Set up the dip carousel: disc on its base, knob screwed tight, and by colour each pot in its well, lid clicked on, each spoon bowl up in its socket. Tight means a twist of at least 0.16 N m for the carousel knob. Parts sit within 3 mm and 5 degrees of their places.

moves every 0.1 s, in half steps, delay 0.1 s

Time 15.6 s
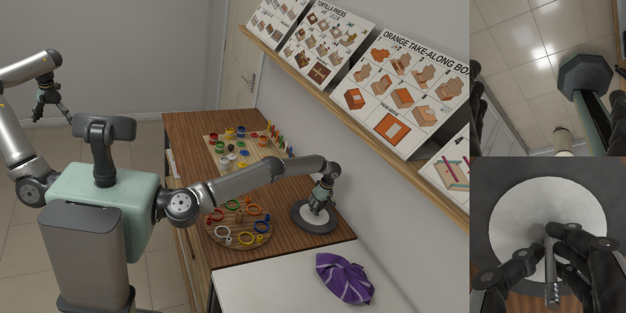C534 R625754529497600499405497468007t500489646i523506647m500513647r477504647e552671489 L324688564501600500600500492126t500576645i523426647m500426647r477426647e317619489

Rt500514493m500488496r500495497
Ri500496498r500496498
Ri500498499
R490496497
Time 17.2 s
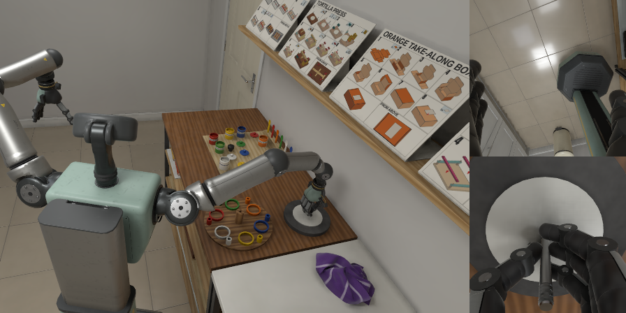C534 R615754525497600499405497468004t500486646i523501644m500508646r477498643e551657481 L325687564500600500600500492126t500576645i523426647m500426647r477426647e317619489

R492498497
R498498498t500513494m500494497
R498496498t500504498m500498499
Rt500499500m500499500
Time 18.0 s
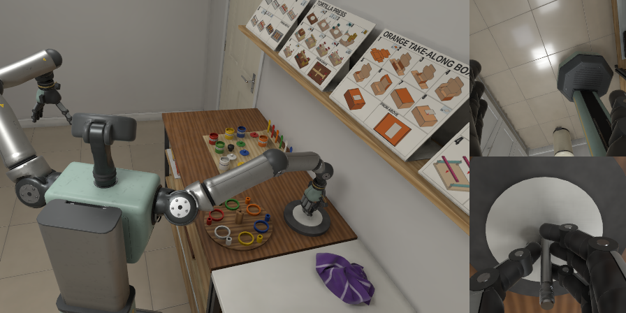C534 R615754525496600499405496468008t500484646i523502644m500510646r477499643e551659482 L324688564501600500600499492126t500576645i523426647m500426647r477426647e317619489

R498492498t500494499i500510501m500507500r500511501
R498484498t500492499i500514502m500510501r500517503
R498470498t500491500i500516503m500511501r500519503
R498454496t500493500i500514502m500509501r500516502
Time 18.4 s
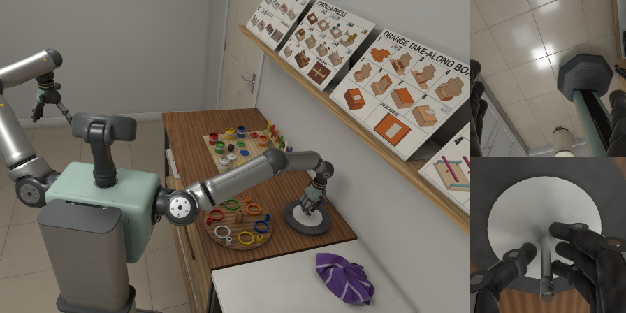C534 R615752526496600499405496468022t500478645i523513645m500518646r477512645e551658482 L324688564500600500600500492126t500576645i523426647m500426647r477426647e317619489

R498434496t500496500m500506500
R496418498
R496426498
R498442498500498500500i500502500m500501500r500502500
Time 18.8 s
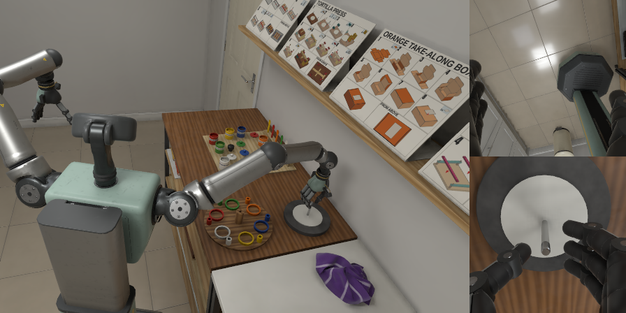C534 R615737525497600499405496468034t500473645i523524646m500525647r477524646e548652482 L324688564500600500600500492126t500576645i523426647m500426647r477426647e317619489

R500446498500488500500t500496499i500505500m500504500r500505500
R500440500500478498500t500493499i500508500m500508500r500508500
R500442500500474498500t500493500i500507500
R498452500500476500500
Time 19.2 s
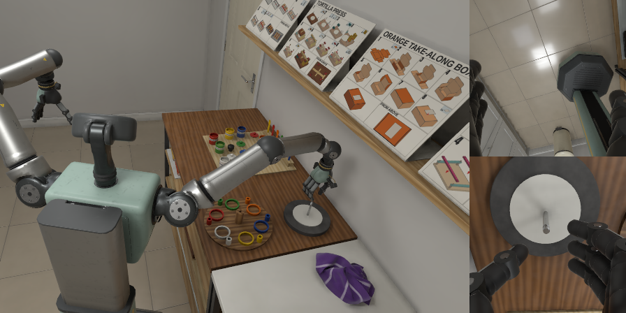C534 R616725526497600499409497458043t500469645i523530647m500530647r477530646e545646483 L324688564500600500600500492126t500576645i523426647m500426647r477426647e317619489

R498474498500486500500
R500490498
hold
hold
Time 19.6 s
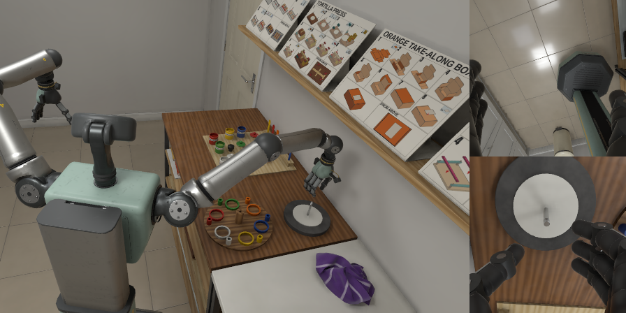C534 R616720526497600499413497450049t500466645i523533647m500533647r477533646e543644484 L324688564501600500600499492126t500576645i523426647m500426647r477426647e317619489

hold
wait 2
R498500498
hold
hold
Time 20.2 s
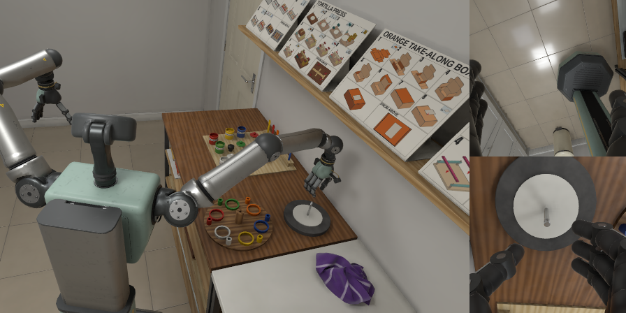C534 R616721526497600499413497450049t500466645i523533647m500533647r477533646e543645484 L324688564501600500600499492126t500576645i523426647m500426647r477426647e317619489

hold
R479500494500498500500
R459504490500494500500
R434506486500492500500
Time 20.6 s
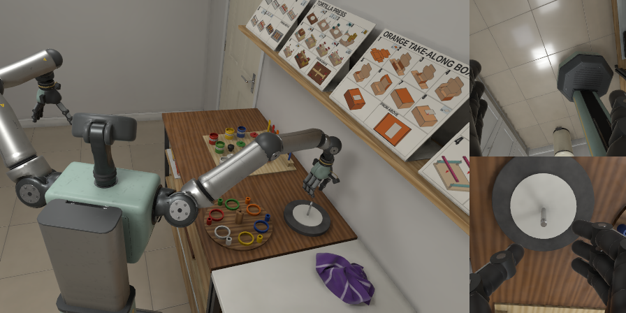C534 R613722525497600498414497449049t500466645i523533647m500533647r477533646e543643483 L324688564500600500600500492126t500576645i523426647m500426647r477426647e317619489

R416508482500490500500
R406510481500488500500
R402514479500488500500
R402516479500490500500e504480433
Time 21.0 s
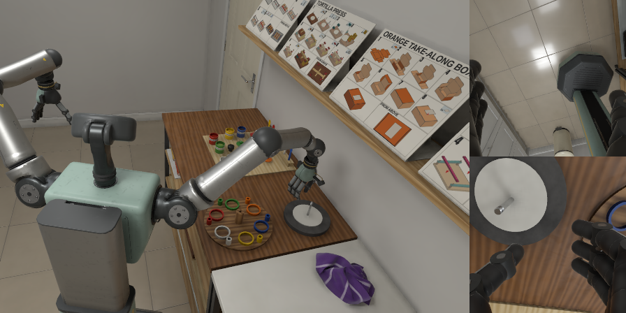C534 R595724522498600498418497442049t500466645i523533647m500533647r477533646e539631471 L324688564501600500600499492126t500576645i523426647m500426647r477426647e317619489

R402516479500488500500e520500430
R402516479500488502500e516502438
R402516479498488502500e506498453
R400516479498488500500e512510457
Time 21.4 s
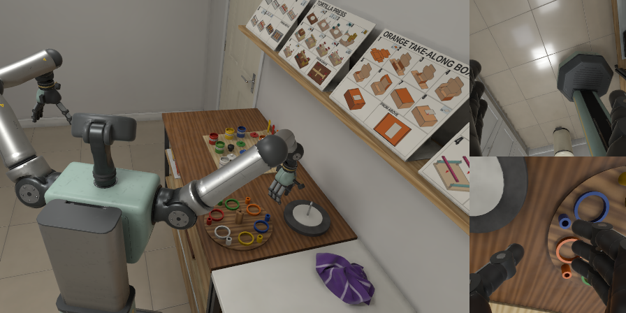C534 R574729518498600499424498435050t500466645i523533647m500533647r477533646e541629455 L324687564500600500600499492126t500576645i523426647m500426647r477426647e317619489

R402516479500488500500e514514461
R402516479500488502500
R404518479500488502500
R408520480500488502500
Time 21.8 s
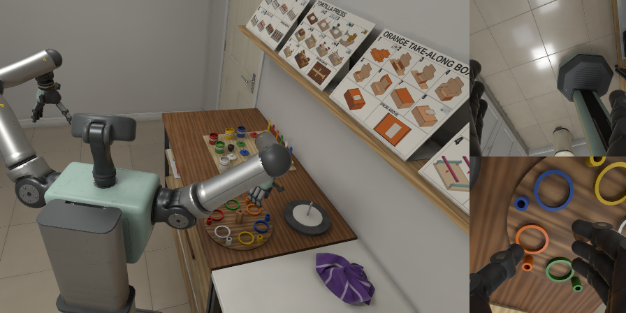C534 R552733514498600498430498429050t500466645i523533647m500533647r477533646e543630446 L324688564501600500600499492126t500576645i523426647m500426647r477426647e317619489

R414522482500490502500
R434524486498492500500
R459520490
R479512494500498502500
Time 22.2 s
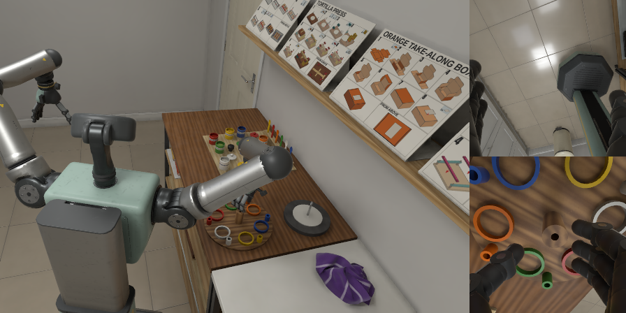C534 R536738511499600498435497424050t500466645i523533647m500533647r477533646e544631444 L324688564501600500600499492126t500576645i523426647m500426647r477426647e317619489

hold
hold
hold
hold
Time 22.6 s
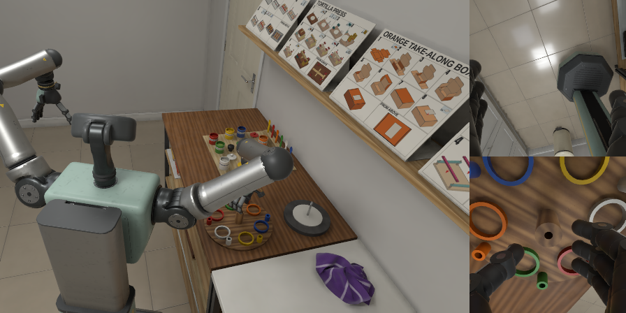C534 R535739510498600498436497423050t500466645i523533647m500533647r477533646e545632444 L324688564501600500600499492126t500576645i523426647m500426647r477426647e317619489

hold
R500500498
R502500498
hold
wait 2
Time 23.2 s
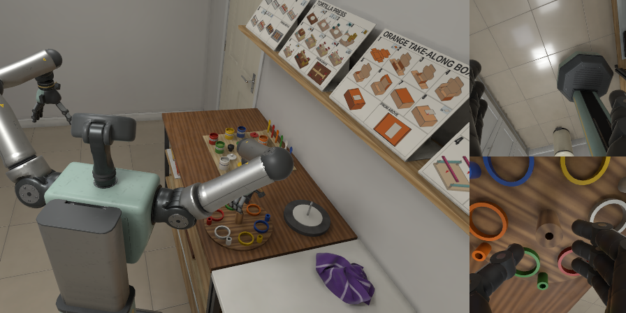C534 R535739510498600498436497423050t500466645i523533647m500533647r477533646e545632444 L324688564501600500600499492126t500576645i523426647m500426647r477426647e317619489

R498514500
R496532500t500502500i500498500m500498500r500499500
R496546498t500505500i500495500m500495500r500495500
R498552498t500505500m500495500
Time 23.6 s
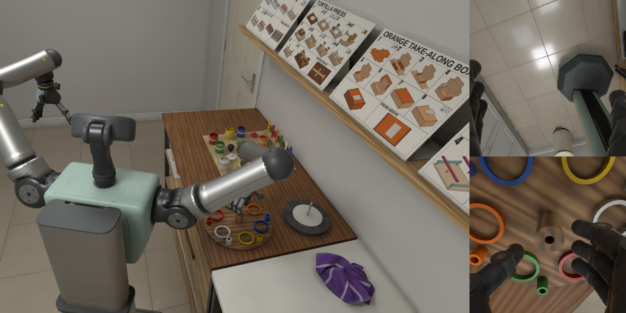C534 R534744511498600498436497423048t500466645i523532647m500532647r477532646e546634446 L324688564501600500600499492126t500576645i523426647m500426647r477426647e317619489

R500544498t500505500i500495500m500495500r500495500
R500526498t500506500i500495500m500495500r500495500
R498510496t500506500i500495500m500495500r500495500
R498502496t500506500i500495500m500499500r500495500
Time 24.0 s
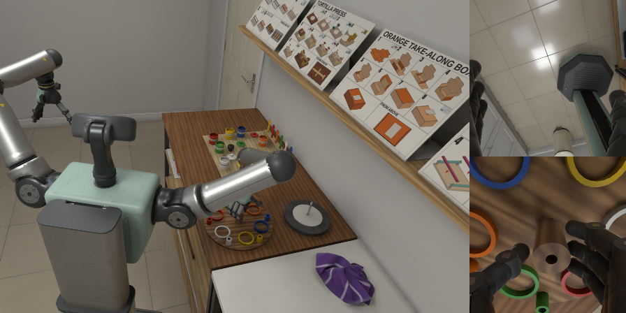C534 R534752511498600498436497423036t500473645i523526647m500527647r477526646e550639450 L324688564501600500600499492126t500576645i523426647m500426647r477426647e317619489

Rt500506500i500495500m500501500r500495500
Rt500506500i500495500r500495500
Rt500500499i500495500r500495500
Ri500495500r500495500
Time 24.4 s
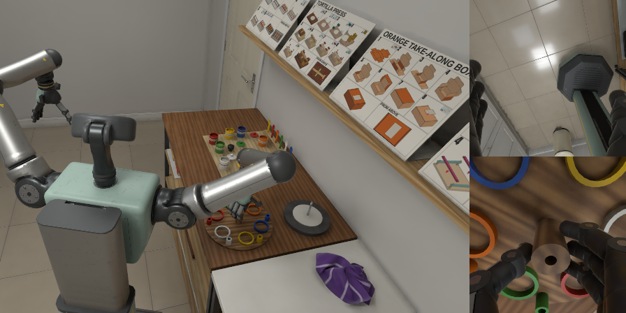C534 R534752511498600498436497423032t500477646i523520647m500527647r477520646e550639450 L324688564501600500600499492126t500576645i523426647m500426647r477426647e317619489

Ri500495500r500495500
Ri500495500r500495500
Ri500495500r500495500
Ri500495500r500495500
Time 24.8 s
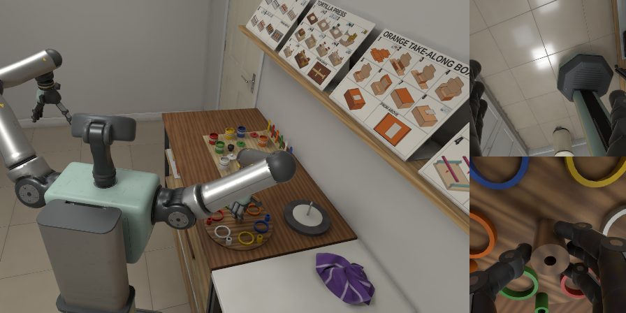C534 R534752511498600498436497423034t500476645i523514647m500527647r477514646e550639450 L324688564501600500600499492126t500576645i523426647m500426647r477426647e317619489

Rt500499500i500495500r500495500
Ri500494500r500495500
Ri500494499r500495500
Ri500494499r500495500
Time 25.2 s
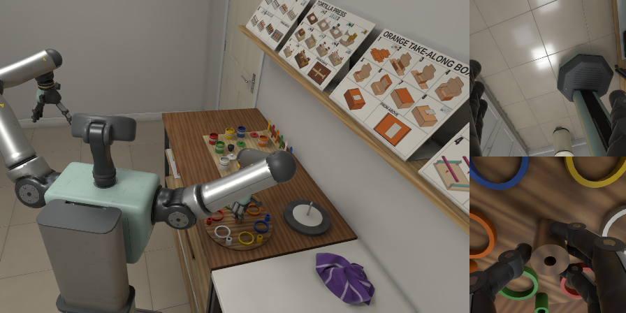C534 R534752510498600498436497423035t500475645i523510647m500527647r477509647e550639450 L324688564501600500600499492126t500576645i523426647m500426647r477426647e317619489

Rt500505499i500497498m500496499r500498499
Rt500510498i500495498m500494499r500496498
Rt500513496i500494497m500493498r500495497
Ri500493497m500493498r500494497
Rt500512496i500493497m500492498r500494497
Rm500491498r500495498
Rt500514495i500493497m500490497
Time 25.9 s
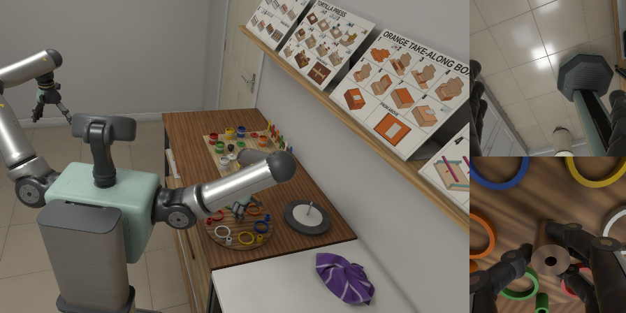C534 R535752511498600498436497423029t500478644i523506646m500525646r477504645e550639450 L324688564501600500600499492126t500576645i523426647m500426647r477426647e317619489

Rt500516495i500492497m500489498r500496499
Rt500516494m500488497
Rt500516494i500492497
hold
R498496496
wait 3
R500478498
R506458499500502500500
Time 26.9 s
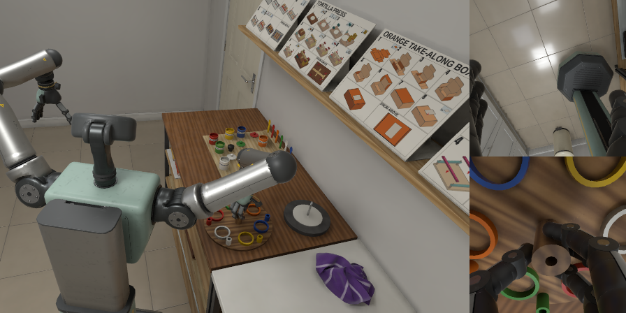C534 R534752511498600498436497424029t500479644i523504646m500525647r477503645e550639450 L324688564501600500600499492126t500576645i523426647m500426647r477426647e317619489

R524440504500504500500t500516494m500486496
R547426508500508498500
R567426512500510498500e475468490
R578438513500510500500t500516494m500484496r500496499e480474502
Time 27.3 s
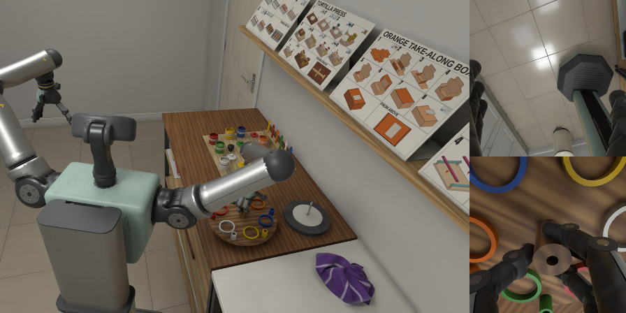C534 R540741512498600498433497426028t500480644i523503646m500526647r477503645e546634446 L324688564501600500600499492126t500576645i523426647m500426647r477426647e317619489

R584444514500510500500e485482511
R586446516500512500500e486484521
R586448514500512500500e485486530
R588448514500510498500e485486538
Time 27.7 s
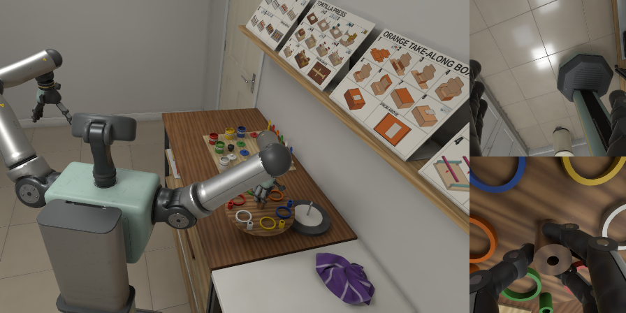C534 R558729515497600498427497432028t500480644i523503646m500526647r477503646e543630447 L324688564501600500600499492126t500576645i523426647m500426647r477426647e317619489

R588456516500510498500e490492547
R590464518500512498500e493500557
R596478517500512498500e498512564
R598486517502510498500m500483494r500498499e500520570
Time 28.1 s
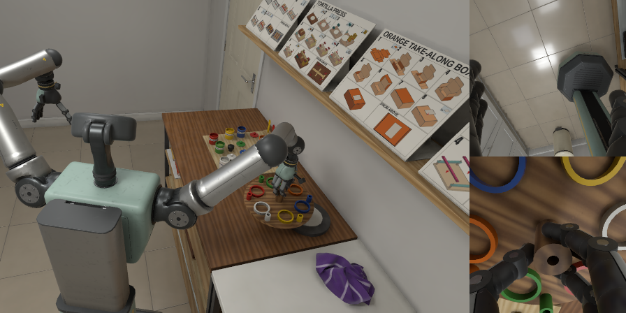C534 R578721519497600498421496438028t500480644i523503646m500526647r477502646e541628456 L324688564501600500600500492126t500576645i523426647m500426647r477426647e317619489

R598490517502510500500
R596492515500512500500
R594496515500512498500
R586496516502510496500
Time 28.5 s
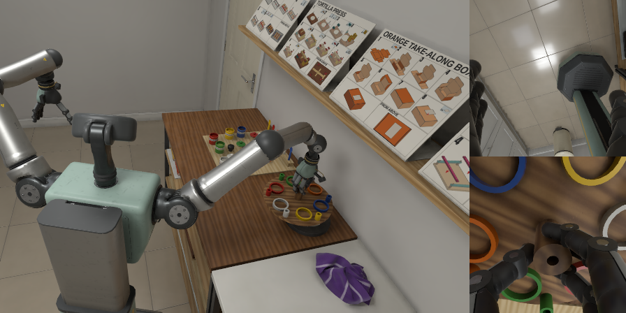C534 R600720523496600498417496445028t500480644i523503646m500526647r477502646e542635473 L324687564500600500600500492126t500576645i523426647m500426647r477426647e317619489

R565498510502508498500
R545500504
R520498500500502498500
hold
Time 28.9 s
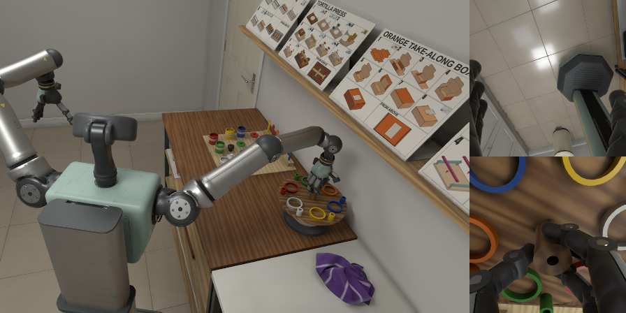C534 R616721526497600498414496450028t500480644i523503646m500526647r477502646e544648486 L324688564500600500600500492126t500576645i523426647m500426647r477426647e317619489

hold
Ri500495498r500499500
hold
hold
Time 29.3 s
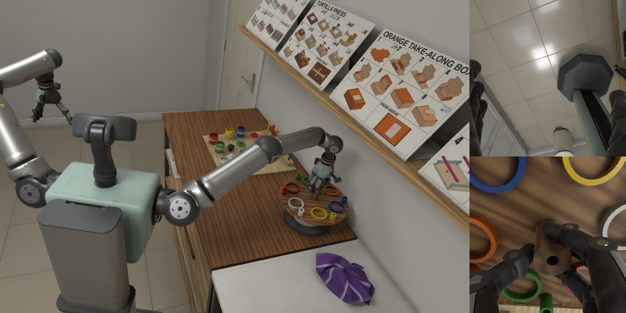C534 R616721526498600498414497450028t500480644i523503646m500526647r477503646e544648486 L324688564501600500600499492126t500576645i523426647m500426647r477426647e317619489

R500496496
R500500496500500502500
R498504496
R498504498498500502500
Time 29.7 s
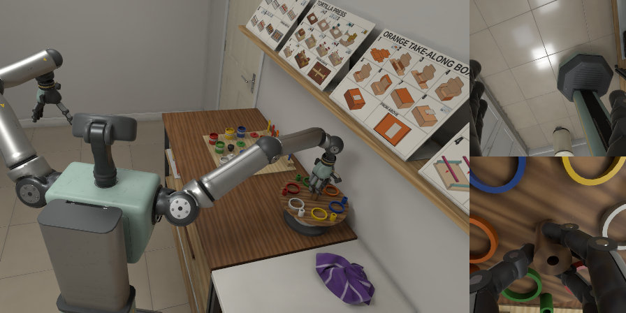C534 R617722526497600498414496450028t500480644i523503646m500526647r477503646e544649487 L324688564500600500600500492126t500576645i523426647m500426647r477426647e317619489

R498504498
R496506498
R496504498
R496504496
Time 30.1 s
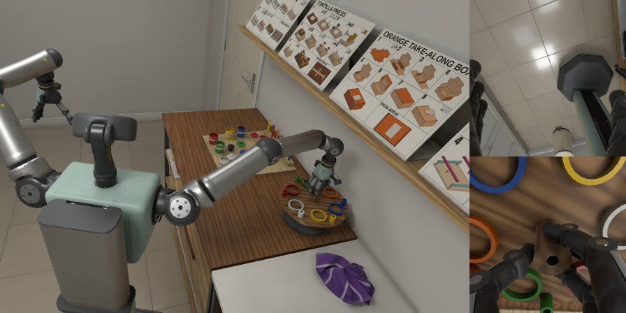C534 R617724526496600497414495450028t500480644i523503646m500526647r477503646e545652488 L324688564500600500600500492126t500576645i523426647m500426647r477426647e317619489

R496492496
hold
hold
hold
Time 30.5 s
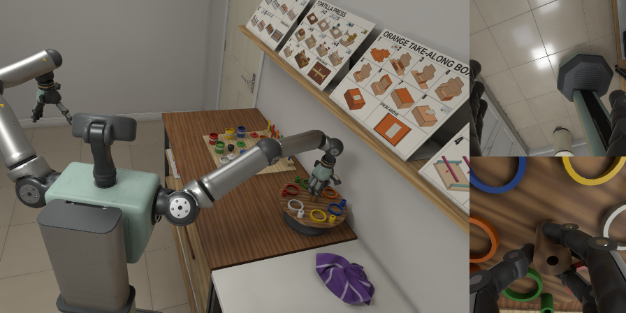C534 R617724526496600497414495450028t500480644i523503646m500526647r477503646e545652488 L324688564501600500600499492126t500576645i523426647m500426647r477426647e317619489

hold
hold
R496494496
R491494495
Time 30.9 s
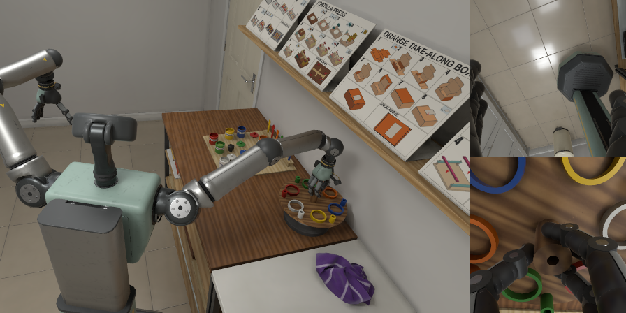C534 R617724526496600497414495450028t500480644i523503646m500526647r477503646e545651487 L324688564500600500600500492126t500576645i523426647m500426647r477426647e317619489

R491494493i500496499m500482494r500499500
R495494492
R499496494
R502496496
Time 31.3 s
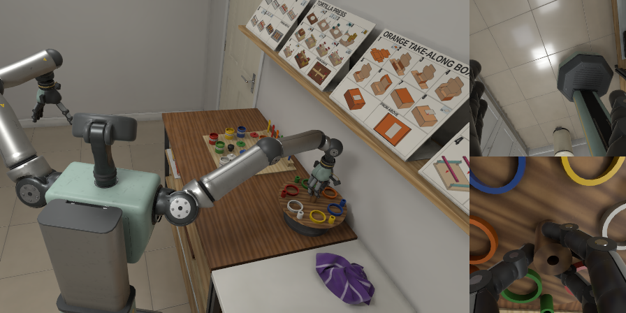C534 R616724526496600497414495450028t500480644i523503646m500526647r477503646e545650486 L324688564500600500600500492126t500576645i523426647m500426647r477426647e317619489

R502496496
R502496498
R502494500
R500494502t500517493i500494497m500481493
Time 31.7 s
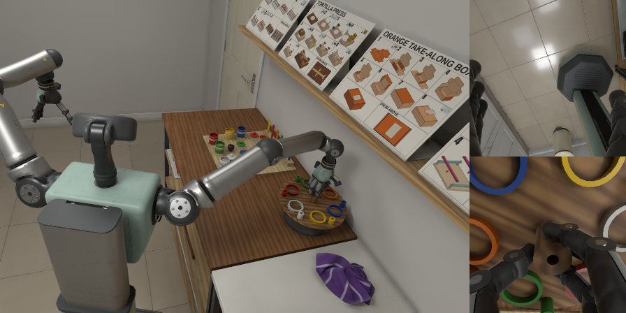C534 R617725526496600497414495450028t500480644i523503647m500526647r477502646e545652487 L324688564500600500600500492126t500576645i523426647m500426647r477426647e317619489

R498494502
R496494502
R496494502
R494494503502500500500
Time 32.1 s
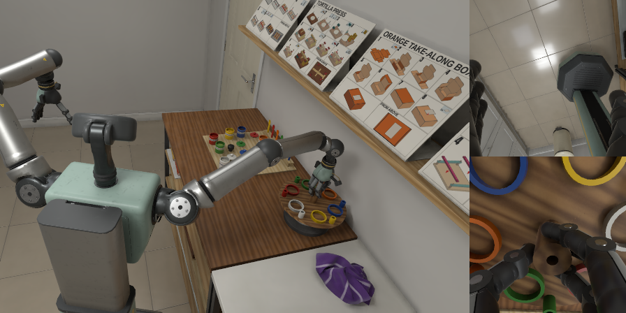C534 R618725527496600497414495450028t500481644i523503646m500526647r477503646e545653488 L324688564501600500600499492126t500576645i523426647m500426647r477426647e317619489

R492494503i500496498m500480493
R492494501
R490494499
R490494497
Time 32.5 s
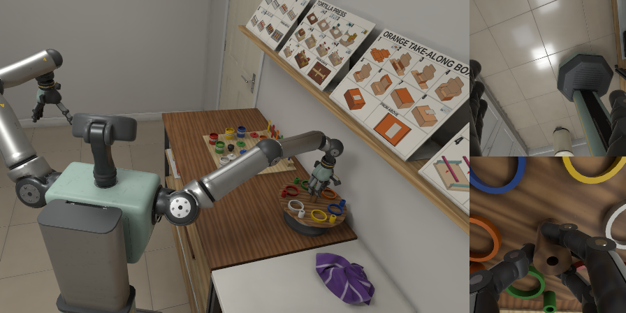C534 R617725527495600497414495450028t500481644i523502646m500526647r477503647e545652488 L324688564500600500600500492126t500576645i523426647m500426647r477426647e317619489

R491494495
R491494493
R493494493i500497499r500498499
R495494492
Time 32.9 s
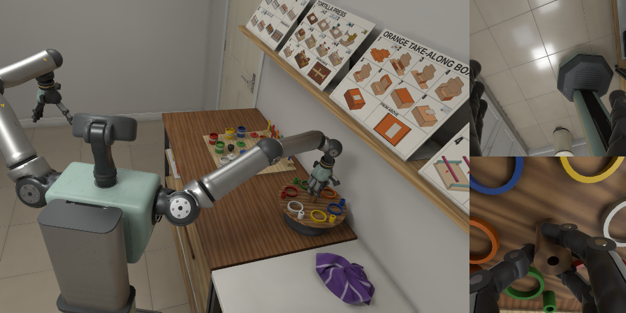C534 R616726527496600498414495450028t500481644i523502645m500526647r477503647e545651487 L324688564500600500600500492126t500576645i523426647m500426647r477426647e317619489

R497494492
R500496496
R502496500
hold
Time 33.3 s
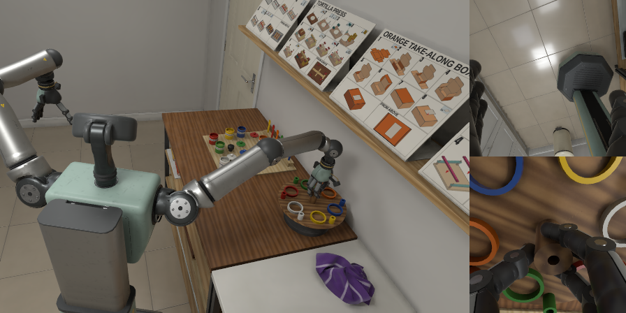C534 R616726526496600498414495450028t500481644i523502646m500526647r477503647e545651486 L324688564500600500600500492126t500576645i523426647m500426647r477426647e317619489

R498492498
hold
hold
R496496496i500493496m500486497r500492496
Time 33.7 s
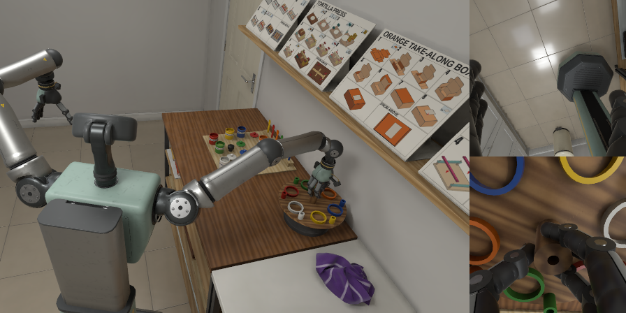C534 R617726527495600498414495450028t500481644i523502646m500526647r477503646e546652487 L324688564500600500600500492126t500576645i523426647m500426647r477426647e317619489

R496508496
R496522498
R498532498
R498540496
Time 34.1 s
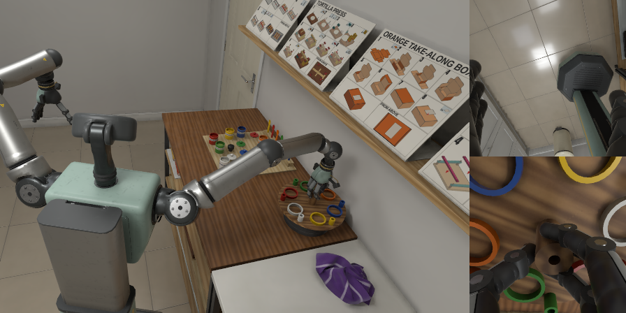C534 R617729527495600498414495450028t500482644i523502645m500527647r477498644e546653486 L324688564501600500600499492126t500576645i523426647m500426647r477426647e317619489

R498544496
R496542496
R496536496
R496528498
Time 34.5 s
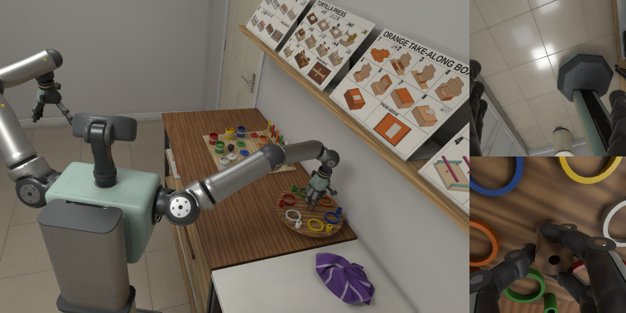C534 R617740526495600497414495450028t500482644i523501645m500527647r477498644e549656485 L324688564500600500600500492126t500576645i523426647m500426647r477426647e317619489

R498518498
R496508496
hold
R496496496
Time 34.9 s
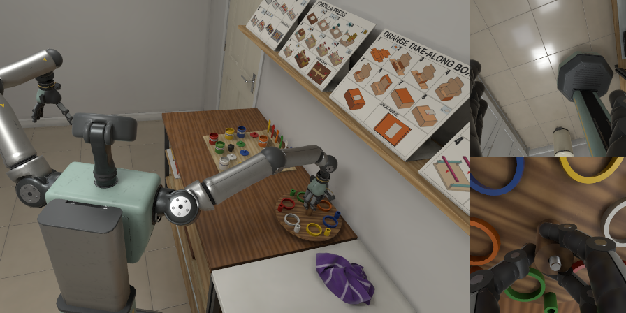C534 R617745526495600497414495450028t500482644i523501645m500527647r477498644e550659485 L324688564500600500600500492126t500576645i523426647m500426647r477426647e317619489

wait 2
R498498498t500509496i500496498m500491498r500499499
Rt500502500i500499500m500498500r500499500
Rt500499500i500501500m500501500r500501500
hold
Rt500499500i500501500m500501500r500501500
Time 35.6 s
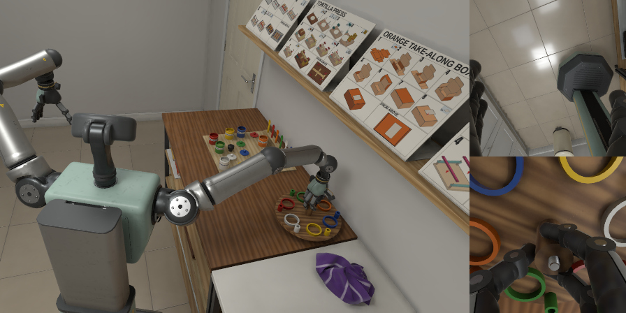C534 R617745526495600497414495450031t500480644i523502645m500529648r477498644e550659485 L324688564501600500600499492126t500576645i523426647m500426647r477426647e317619489

Ri500502500r500502500
R498494496t500496500i500505500m500504500r500505500
R498490496t500491500i500514500m500507499r500515501
R496476498t500488500i500523501m500509499r500520502
R496460496t500487500i500531500m500509499r500536501
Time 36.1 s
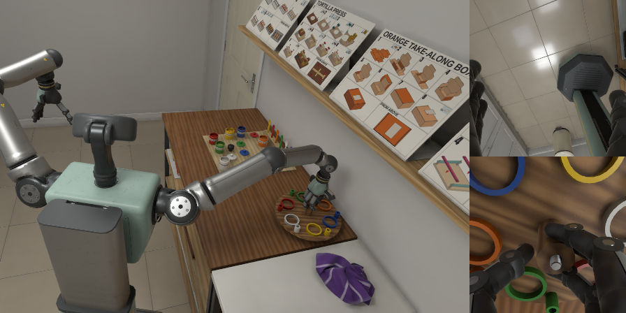C534 R617745527495600497414495450042t500475644i523509645m500534647r477505643e550659485 L324688564500600500600500492126t500576645i523426647m500426647r477426647e317619489

R494442497t500489501i500528500m500507500r500533501
R496432496t500494500i500517500m500503500r500523500
R498432498t500498500i500502501r500504501
R498442498i500496501m500499500r500496501
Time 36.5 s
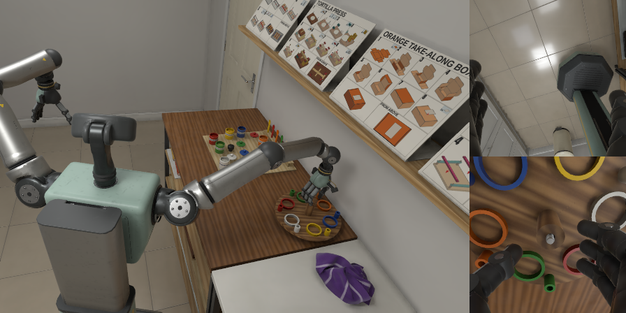C534 R617732526496600498414495450060t500464645i523539645m500541647r477539645e547654486 L324688564501600500600499492126t500576645i523426647m500426647r477426647e317619489

R498464500t500502500i500495501m500498500r500494501
Rm500497500
R498498496m500497499
Ri500499500m500497500
Rm500497500
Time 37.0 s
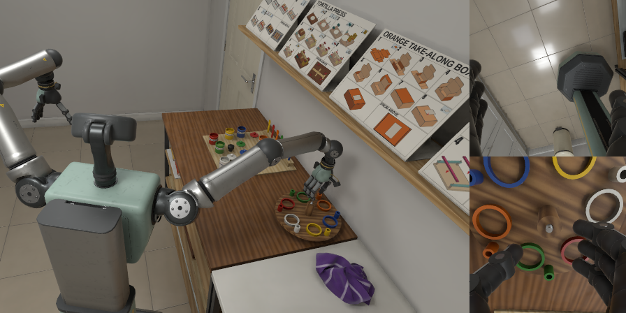C534 R617726526495600498414495450056t500465645i523534646m500538646r477533646e546651487 L324688564500600500600500492126t500576645i523426647m500426647r477426647e317619489

Rm500497500 B504501500
Rm500497500 B510503500
Rm500497500 B517506501
B524509501
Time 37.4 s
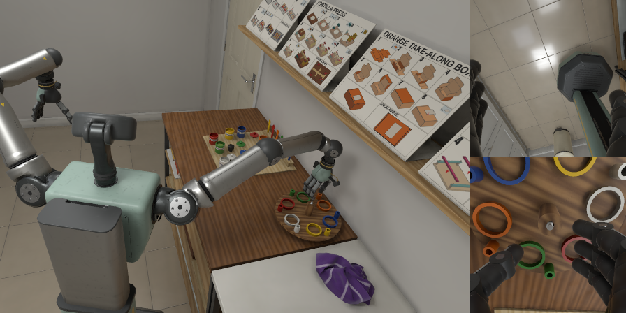C534 R616726528495600498414495450052t500465645i523533646m500535646r477533646e545651488 L324687566500600500600500492126t500576645i523426647m500426647r477426647e317619491

B531511501
Rm500499500 B537513502
B542515502
B546516502
